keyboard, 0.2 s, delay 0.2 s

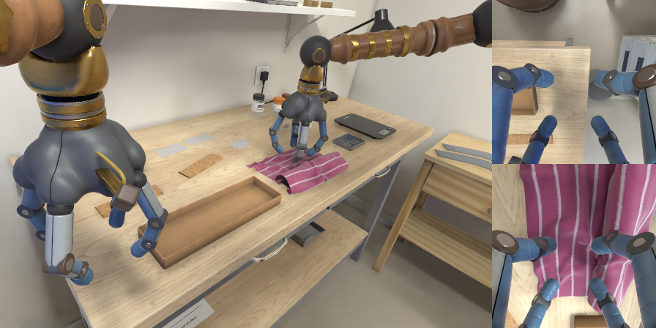R 195 406 795, 0 100 0, -3 0 -100, 70, tips 0 -45 179, 44 0 179, 0 45 179, -45 0 179. L -166 318 290, 0 100 -1, -2 -1 -100, 79, tips 0 49 179, 49 0 179, 0 -49 179, -50 0 179. Base. Camera 1367, 5 51 86, 99 -10 0

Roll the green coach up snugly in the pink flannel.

R> a3 f6 w3 x1
